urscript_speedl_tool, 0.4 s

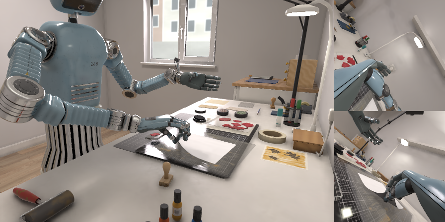R 43 321 792, 46 89 6, 88 -46 12, 8, tips 19 81 126, 24 93 123, 6 118 127, -11 118 122, -27 121 106. L 174 113 1036, -8 -14 -99, -98 -15 11, 108, tips 16 -23 126, 25 -155 127, 7 -155 127, -11 -156 122, -28 -156 103. Camera 371, 0 26 97, 100 -2 0

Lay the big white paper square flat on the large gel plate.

speedl(in_tool([0.000, 0.000, 0.000, 0.00, 0.00, 0.00]), a=5) # right
rq_move(107) # right
set_thumb([-0.012, -0.098, 0.006]) # right
set_index([0.002, 0.112, 0.016]) # right
set_middle([0.000, 0.023, 0.000]) # right
set_ring([0.000, 0.022, 0.000]) # right
set_little([0.000, 0.016, 0.000]) # right
speedl(in_tool([0.000, 0.000, 0.000, 0.00, 0.00, 0.00]), a=5) # left
rq_move(0) # left
set_thumb([0.000, 0.000, 0.000]) # left
set_index([0.000, 0.000, 0.000]) # left
set_middle([0.000, 0.000, 0.000]) # left
set_ring([0.000, 0.000, 0.000]) # left
set_little([0.000, 0.000, 0.000]) # left
